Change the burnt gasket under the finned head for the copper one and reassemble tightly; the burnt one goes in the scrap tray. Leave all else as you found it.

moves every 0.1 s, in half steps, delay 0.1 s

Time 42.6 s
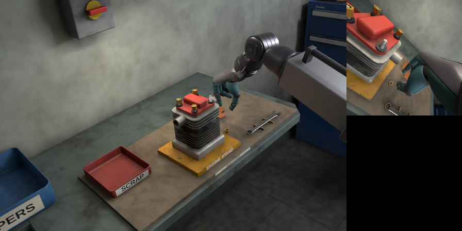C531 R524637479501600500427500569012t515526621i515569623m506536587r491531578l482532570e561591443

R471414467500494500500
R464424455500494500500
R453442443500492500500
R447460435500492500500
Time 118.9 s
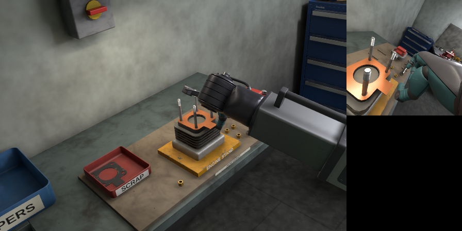C531 R523634457492596528556481580025t516517606i516579605m506536587r491532579l482532570e533599404

R538508581494450490500
R538508581495450491500
R538508581493448492500
R538508581492448491500
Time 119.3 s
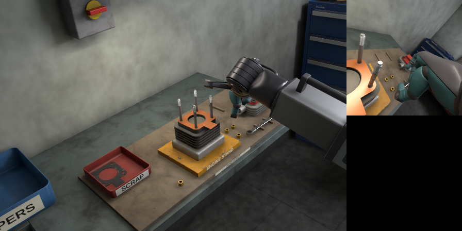C531 R531636473490598519522483596025t516517606i516579605m506536587r491532579l482532570e549599418

R538508581494450490500
R537508579495450491500
R538508581493450492500
R538508581493450492500
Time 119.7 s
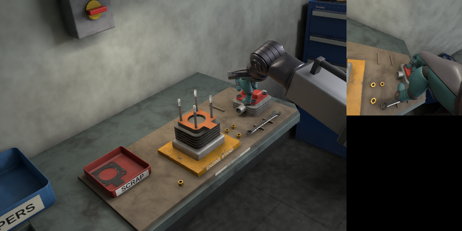C531 R539637490492599510484488598025t516517606i516579605m506536587r491532579l482532570e563598436

R538508581495448491500
R537508579494448490500
R536506578492450491500
R532506570493456492500
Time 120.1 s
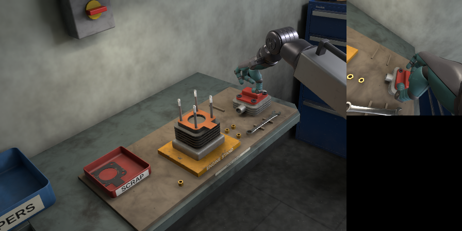C531 R546639504496600504452495588025t516517606i516579605m506536587r491532579l482532570e575596458

R526506557495466494500
R515504532497480497500
hold
hold
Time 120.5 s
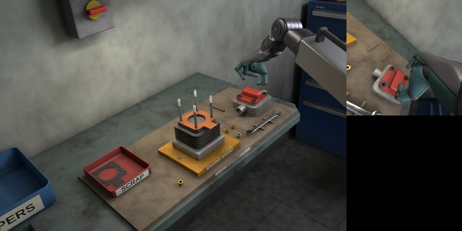C531 R551640516500600499431500573025t516517606i516579605m506536587r491532579l482532570e582595476

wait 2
R501500502
Rt501499501i500502501m500500501
Rt502490509i500514504m499509511r500502506l500501502
Rt502475513i501531502m498538527r497521527l498507514
Rt500461507i504541496m498573523r493560536l491537532
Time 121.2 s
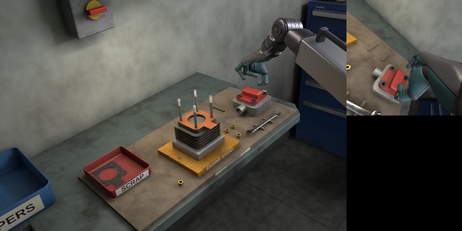C531 R551640516500600500431500572027t516517607i516580606m506537587r491532579l482532570e582595476

Rt497455490i505535492m499578507r494584520l487575519
Ri504521492m500556493r498575498l487579496
Ri502511495m500526492r503543487l494554480
Ri501505497m500513493l499524479
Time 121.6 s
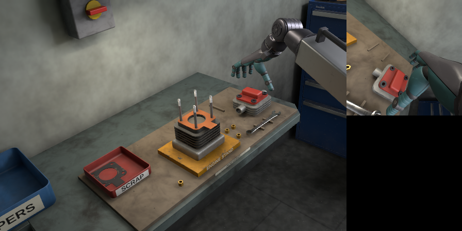C531 R551640516500600500431500572093t516471614i520623603m504612612r485600615l471584603e582595476

Rr502510493l501510488
R498510501t500503501i500496503m500498503r500499502l504496505
R498528501502498499500t500507504i500493507m500492508r500494506
R498548501t500509507i500490509m500488510r500489510l503492510
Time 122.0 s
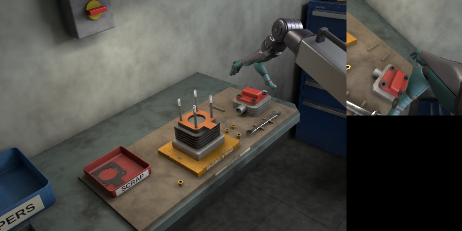C531 R551640516500600500431500572093t515463605i521630599m504631604r488630602l468623578e582596476

R498564501500498500500t500510508i500489509m500489508r500490508
R498564501t500511508i500494505m500495504r500495503l501496503
R500550503t500506504i500494504m500497503r500497502
R501532502
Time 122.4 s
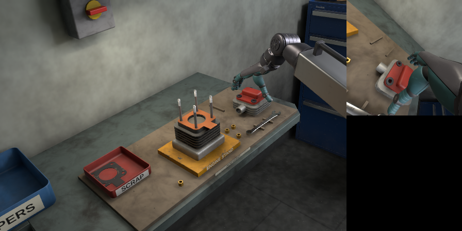C531 R550653516500600500430500571093t515474614i521618610m504617615r488618612l472613589e582606476

hold
R500502500t500501499m500499500
Rt500502501i500497501m500496501r500497502l500498503
Rt500506503i500495503m500494502r500493504l500494505
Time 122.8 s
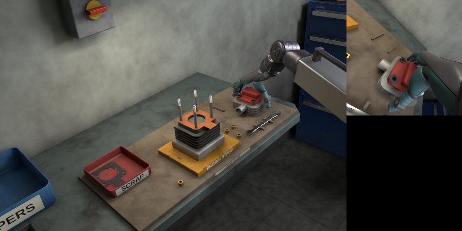C531 R550657516500600500430500571093t515478616i521615612m504616617r488617613l472611590e582610476

Rt500501500i500498501m500497502r500497502l499500500
Rt500504501i500497503m500495503r500496503l500499501
Rt500505503i500494504m500493505r500494503l500497502
Rt500509504i500491505m500490504r500490504l500492506
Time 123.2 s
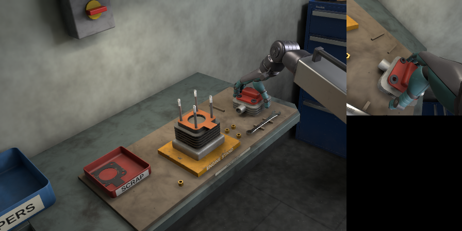C531 R550657516500600500430500571093t515482618i521611614m504612618r488612616l472609593e582610476

Rt500510504i500490505m500489503r499493502l500491506
Rt500508502i500491504m500496501l500492505
Rt500500499i500499500l500497502
Rt501516502i500491502m500494501r500496501l500498501
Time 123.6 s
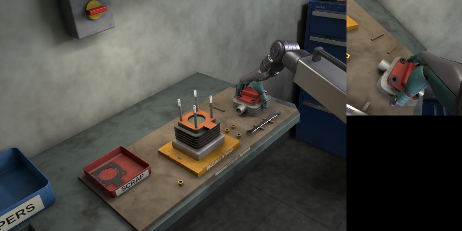C531 R550657516500600500430500571093t515488621i521605619m504602623r487604619l472600599e582610476

Rt502534502i499483504m500489501r501494502
Rt502542501i499478504m500486501r501493502
Rr501492502
R501496502t501543499i499475505m500483500l500498501
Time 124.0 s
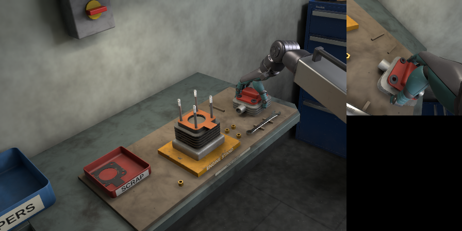C531 R550656516500600500430500571093t515490621i521604619m504602623r487604619l472598600e582610476

R501488502
R501478502
R500468500
R500472500
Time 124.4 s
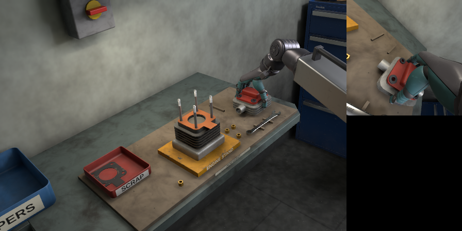C531 R550655516501600500430501571093t516490622i521603619m504601623r488602619l472596601e582609476

R500476500
R502482499t498543498i500477504r501494501
hold
hold
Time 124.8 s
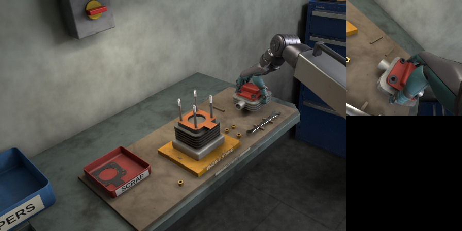C531 R550652516500600500430500571093t516490622i521603619m504601623r488602619l472596601e582606476

hold
hold
Rt497542498r500492502
R500492497
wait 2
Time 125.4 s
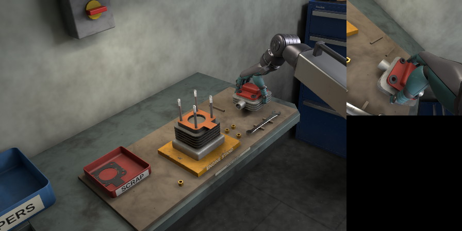C531 R550652516500600500430500571093t515491622i521604619m504602623r488603619l472596601e582606476

hold
R499470498
R493448492
R480430477
R467422462
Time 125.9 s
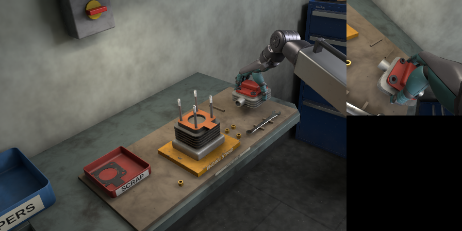C531 R550647515500600500430500571093t515491622i521604619m504602623r488603619l472596601e581602475

R455420451
R450422445500502500500
R446426441
R445430439
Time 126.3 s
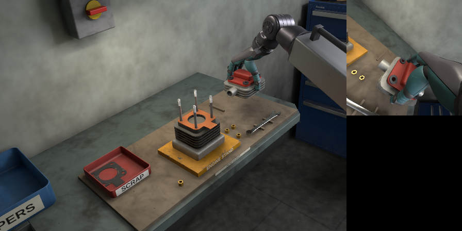C531 R541632506500600500430500572093t515491622i521604619m504602623r488603619l472596601e573589467

R443434438t497542498r501492502
R443436438
R441438438499502498500
R439442436
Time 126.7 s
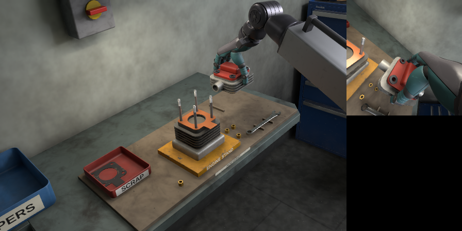C531 R530620494500600500431500572093t515491622i521604619m504602623r488603619l472596601e563577455

R438442435
R440446433498500501500
R438450432
R438456432
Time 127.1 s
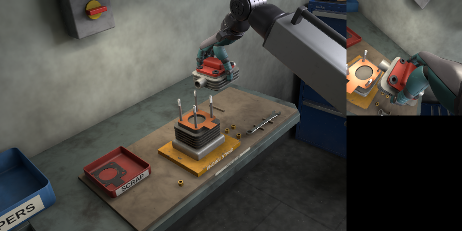C531 R515608478501600499432501573093t514491622i521604619m504602623r488603619l472596601e551568443

R440470433
R446488441
R466508464
R487520485
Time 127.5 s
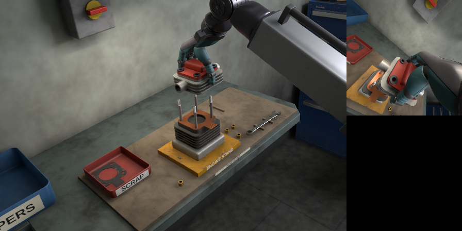C531 R502603463501600499432501573093t514491622i521604619m504602623r488603619l472596601e540564431

R499516498t499541498r501491502
hold
hold
R503492500
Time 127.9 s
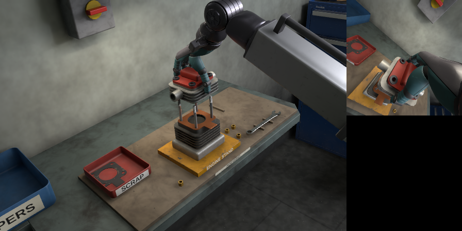C531 R499607461501600499432501573093t514491622i521603619m504602623r488603619l472596601e538567429

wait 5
R504492502
hold
Rt500540499m501482501r500490502
hold
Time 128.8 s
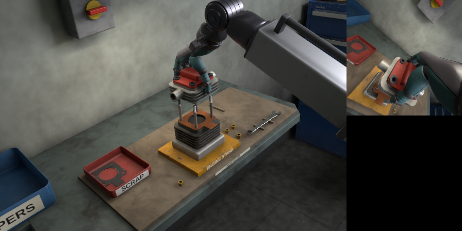C531 R500607461501600499432501573093t514491622i521603619m504602623r488603619l472596601e538567429

hold
R503498497
R503504495501500502500
R503508497
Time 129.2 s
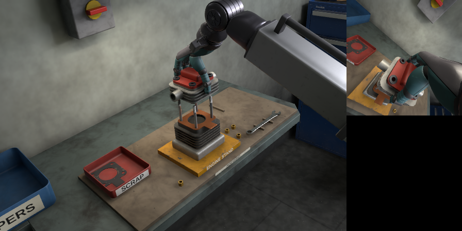C531 R500608461501600499432501573093t515490622i521603619m504601623r488602619l472596601e538568429

R503508500
R501510502
R503510500
R503504500
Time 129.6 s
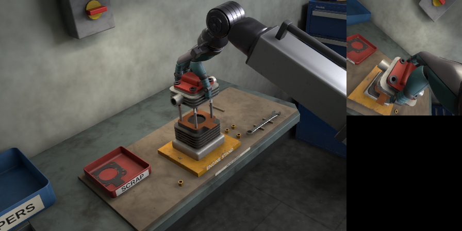C531 R500611461500600500431500573093t515490622i521603619m504601623r488602619l472596601e539571428

hold
Rt497540498
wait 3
R501510502499498498500
R500526500
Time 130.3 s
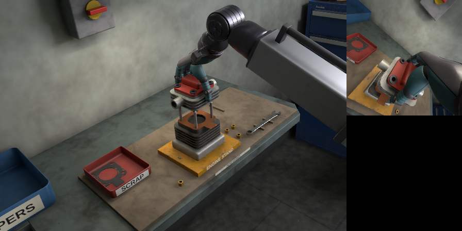C531 R500613461500600500431500573093t515491622i521603619m504601623r488602619l472596601e539572428

R500528500
R503522500
R503512500
R503504500
